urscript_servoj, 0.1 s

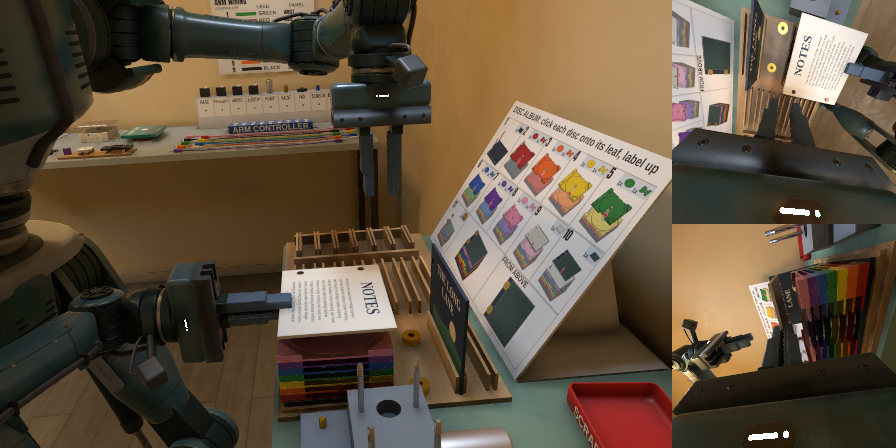R joints 31 26 -97 110 115 72 9, 384 20 110, 94 35 0, 0 0 -100, 3. L joints 79 35 -73 97 83 -98 -9, 480 130 229, 2 -7 -100, -93 -36 1, 18. Torso joints 404. Base. Camera 603 -434 421, -28 88 -39, 96 29 -5
servoj([0.5374, 0.4552, -1.6979, 1.9217, 2.0056, 1.2635, 0.1604]) # right
rq_move(248) # right
servoj([1.3835, 0.6066, -1.2661, 1.6971, 1.4565, -1.7096, -0.1503]) # left
rq_move(213) # left
set_torso([0.404])
set_base([0.000, 0.000, 0.0000])

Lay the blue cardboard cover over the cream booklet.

servoj([0.5342, 0.4505, -1.7016, 1.9108, 1.9980, 1.2560, 0.1677]) # right
rq_move(254) # right
servoj([1.3987, 0.4616, -1.3085, 1.3975, 1.3915, -1.6977, -0.3040]) # left
